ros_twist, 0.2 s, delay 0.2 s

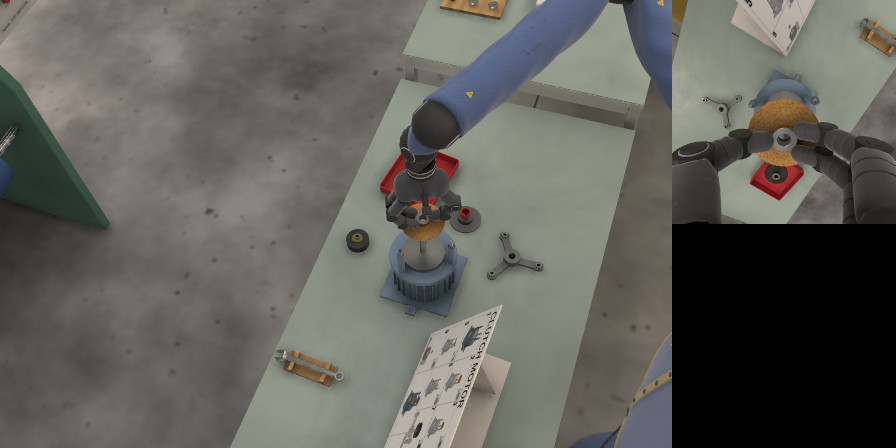R 711 -91 265, -1 0 -100, 83 56 -1, 20, tips 0 -23 159, 15 20 161, -15 20 161. Base. Camera 239 701 1700, 37 -40 -84, -83 -54 -11

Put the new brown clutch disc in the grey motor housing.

twist: {linear: {x: 0.003, y: 0.000, z: -0.058}, angular: {x: 0.00, y: 0.00, z: 0.00}}
gripper: {position: 0.006}
thumb: {thumb_x: 0.000, thumb_y: 0.000, thumb_z: 0.000}
index: {index_x: 0.000, index_y: 0.000, index_z: 0.000}
middle: {middle_x: 0.000, middle_y: 0.000, middle_z: 0.000}
cmd_vel: {linear: {x: 0.000, y: 0.000}, angular: {z: 0.00}}
